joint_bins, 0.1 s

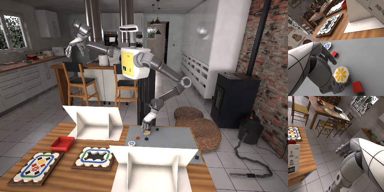R joints 94 59 -48 107 -102 102 -115, 550 -119 1444, 0 0 -100, 100 0 0, 104, tips 9 -10 133, 25 112 135, 7 113 135, -11 113 131. L joints -50 39 -2 128 11 -37 30, 239 465 899, 2 0 -100, -99 -14 -2, 37, tips 13 -14 134, 16 -87 136, 7 -47 80, -11 -44 71. Torso joints 914. Base. Camera 893 1291 1609, -56 -74 -37, -80 60 1

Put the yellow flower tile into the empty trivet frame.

128 128 128 128 128 128 128 255 128 128 128 128 128 128 128 128 128 128 128 128 130 127 127 124 127 130 127 91 128 128 128 128 128 128 128 128 128 128 128 128 128 128 128 128
